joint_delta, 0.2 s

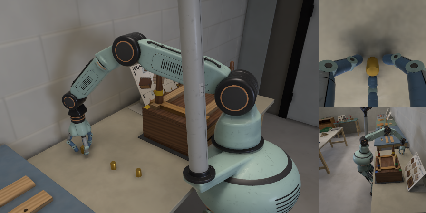R joints -33 62 68 -7 43 160, 490 351 16, 0 0 -100, -53 -85 0, 43, tips 0 -29 146, 25 14 147, -26 15 146. Torso joints 255. Base. Camera -530 626 752, 73 -50 -47, -57 -82 -1

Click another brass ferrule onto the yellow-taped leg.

R500500500500500500492t500504500i495497499m504498500
